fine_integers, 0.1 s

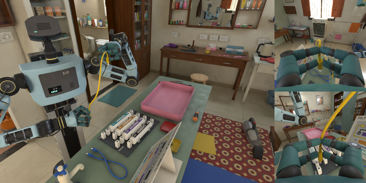R 351 63 248, 13 99 -2, 98 -14 -12, 0, tips 19 -6 109, 19 9 109, -19 12 109, -19 -11 109. L 385 166 541, 60 -78 -18, -79 -61 0, 0, tips 19 7 109, 19 -8 108, -19 -12 109, -19 12 108. Base. Camera 1044 -182 764, -68 55 -49, 64 77 -1
35137,6270,24802,-13685,-10556,-12115,0,1857,-578,10944,1857,935,10915,-1857,1196,10899,-1857,-1128,10888,38550,16580,54105,18459,-9038,15438,0,1855,663,10876,1857,-776,10794,-1857,-1167,10854,-1857,1224,10817,0,0,0

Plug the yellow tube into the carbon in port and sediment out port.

35366,9043,24783,-13378,-10875,-11853,0,1857,114,10364,1857,-44,10198,-1857,224,10254,-1857,-143,10179,39962,21056,48787,18990,-8433,15854,0,1857,177,10424,1857,1,10217,-1857,-288,10305,-1857,349,10303,-12,-1,1
